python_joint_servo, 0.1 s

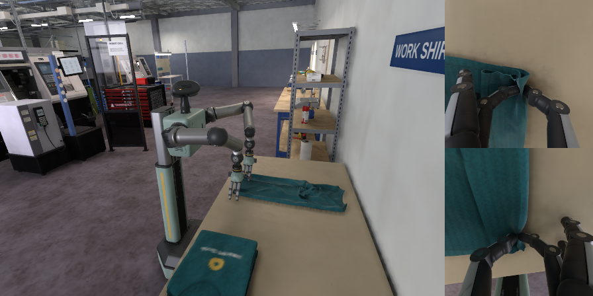R joints 105 27 -122 119 -64 -1 -86, 426 -134 19, 1 -3 -100, -9 -100 3, 0, tips 0 -11 143, 23 78 145, 0 6 144, -23 78 145. L joints 102 29 -119 114 -58 2 78, 453 104 17, -1 -11 -99, 7 99 -11, 0, tips 0 13 142, 23 -86 142, 0 -4 141, -23 -78 145. Torso joints 681. Base. Camera 722 -1385 822, -27 89 -36, 96 28 -3
right.servo_j([1.833, 0.471, -2.129, 2.086, -1.113, -0.013, -1.499])
right.gripper.move(0.000)
right.move_thumb(0.000, -0.011, 0.143)
right.move_index(0.023, 0.078, 0.145)
right.move_middle(0.000, 0.006, 0.144)
right.move_ring(-0.023, 0.078, 0.145)
left.servo_j([1.785, 0.514, -2.086, 1.990, -1.018, 0.030, 1.365])
left.gripper.move(0.000)
left.move_thumb(0.000, 0.013, 0.142)
left.move_index(0.023, -0.086, 0.142)
left.move_middle(0.000, -0.004, 0.141)
left.move_ring(-0.023, -0.078, 0.145)
torso.move(0.681)
base.move(0.000, 0.000, 0.000)

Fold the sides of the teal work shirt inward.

right.servo_j([1.834, 0.469, -2.128, 2.094, -1.118, -0.014, -1.489])
right.move_thumb(0.000, 0.015, 0.128)
right.move_middle(0.000, -0.031, 0.117)
left.servo_j([1.786, 0.516, -2.083, 2.003, -1.021, 0.027, 1.374])
left.move_thumb(0.000, -0.012, 0.128)
left.move_index(0.023, -0.089, 0.140)
left.move_middle(0.000, 0.027, 0.120)
